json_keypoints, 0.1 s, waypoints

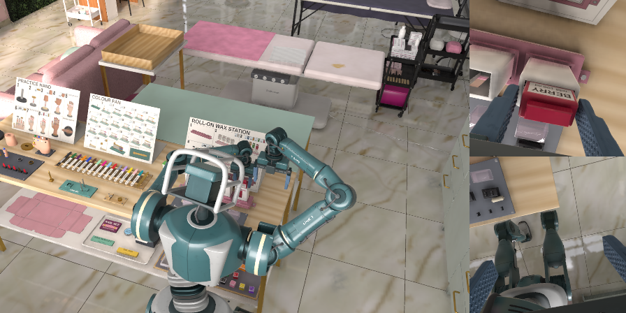R 311 -166 390, 0 0 -100, 0 -100 0, 110. L 545 9 120, 2 0 -100, 0 -100 0, 59. Base. Camera -857 -374 1466, 74 23 -63, 32 -95 4
{"right": {"points": [310.7, -166.4, 510.0, 310.7, -101.4, 390.0, 310.7, -231.4, 390.0]}, "left": {"points": [542.6, 9.2, 240.3, 545.0, -30.4, 120.3, 545.1, 48.9, 120.3]}, "base": [0.0, 0.0, 0.000]}

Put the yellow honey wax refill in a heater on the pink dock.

{"right": {"points": [310.8, -166.4, 509.5, 310.8, -101.4, 389.5, 310.8, -231.4, 389.6]}, "left": {"points": [538.6, 18.9, 294.8, 540.0, -20.6, 174.8, 539.2, 58.8, 174.9]}}
